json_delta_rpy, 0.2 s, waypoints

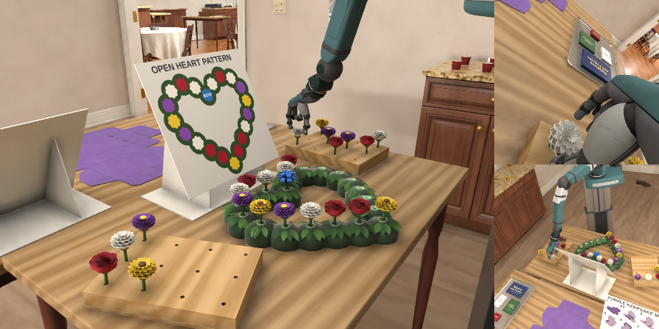R 455 -460 94, 0 0 -100, 63 -78 0, 37, tips 15 12 125, 15 84 126, 7 43 74. Camera 490 875 506, 9 -92 -38, -100 -9 -1

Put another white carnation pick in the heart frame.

{"arm": {"position": {"x": 0.1, "y": -0.1, "z": -5.1}, "rotation": {"roll": -0.1, "pitch": -0.1, "yaw": 0.0}, "grip": 0.35, "thumb": {"thumb_x": 0.0, "thumb_y": 3.0, "thumb_z": 0.0}, "index": {"index_x": 0.0, "index_y": -1.2, "index_z": 0.0}, "middle": {"middle_x": 0.0, "middle_y": 0.0, "middle_z": 0.1}}}
